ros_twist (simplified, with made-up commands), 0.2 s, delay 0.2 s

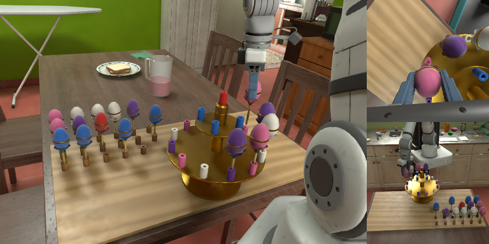R 369 -348 258, -10 -4 -99, -43 90 1, 39. Base. Camera 77 297 535, 55 -68 -49, -75 -66 7

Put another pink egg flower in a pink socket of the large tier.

twist: {linear: {x: -0.005, y: -0.001, z: -0.077}, angular: {x: -0.05, y: -0.07, z: 0.00}}
gripper: {position: 0.035}
cmd_vel: {linear: {x: 0.000, y: 0.000}, angular: {z: 0.00}}
